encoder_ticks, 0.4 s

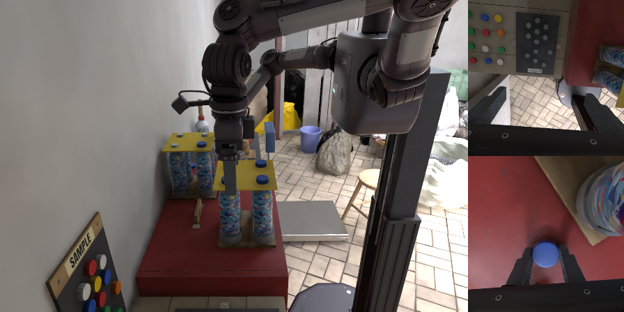R joints 82 41 -124 81 -45 1 72, 502 -253 920, 5 8 -100, 87 -50 0, 36. L joints -17 135 11 97 -71 41 116, 456 428 1309, 0 0 -100, 0 -100 0, 110. Torso joints 930. Base. Camera 423 964 1602, 5 -90 -43, -100 -3 -4
2978,2511,642,2965,1536,2062,2862,36,1852,3587,2177,3151,1235,2513,3364,110,930,0,0,2048

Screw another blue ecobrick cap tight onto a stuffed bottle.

3056,2567,637,3070,1486,2052,2891,22,1853,3586,2177,3153,1235,2512,3365,110,931,0,0,2048
